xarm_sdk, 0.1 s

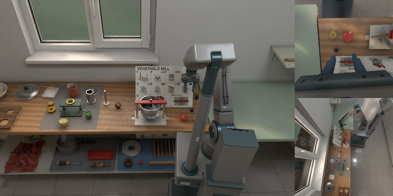R 492 146 202, -21 -2 -98, -19 98 2, 45. Base. Camera -811 312 1272, 74 7 -67, 10 -99 1
arm.set_servo_cartesian([492.0, 145.7, 202.2, 179.0, -11.9, -168.7])
arm.set_gripper_position(348)
base.move(0.0, 0.0, 0.0)

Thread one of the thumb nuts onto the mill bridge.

arm.set_servo_cartesian([514.1, 110.6, 194.3, 179.5, -6.1, -147.2])
arm.set_gripper_position(371)
base.move(-0.1, 0.0, 0.0)
